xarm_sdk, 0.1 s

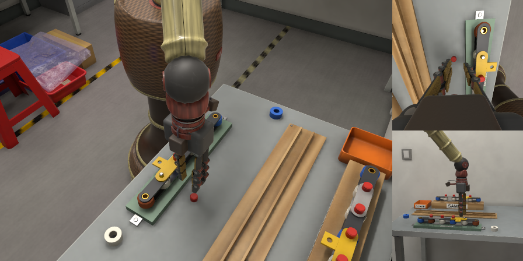R 338 -605 853, 0 -1 -100, -98 19 0, 33. Base. Camera 531 -1027 1481, -27 64 -72, 93 37 -1
arm.set_servo_cartesian([338.0, -605.0, 853.1, -179.9, -0.4, -101.2])
arm.set_gripper_position(214)
base.move(0.0, 0.0, 0.0)

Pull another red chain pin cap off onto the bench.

arm.set_servo_cartesian([309.8, -580.3, 883.8, -180.0, -0.2, -101.2])
